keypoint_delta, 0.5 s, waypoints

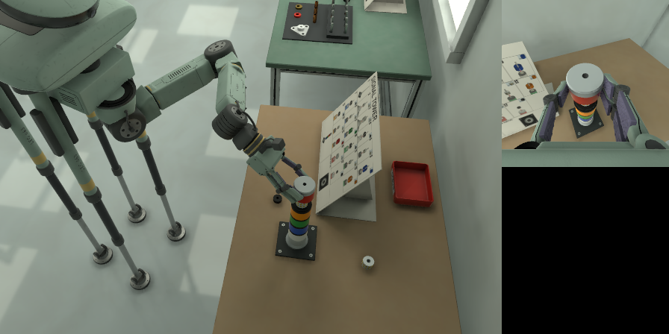R 107 868 624, 72 54 -44, -52 0 -85, 54. Base. Camera 1147, -2 78 62, 100 2 0

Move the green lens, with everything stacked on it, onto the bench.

R500517500496500494503500505 B500500500
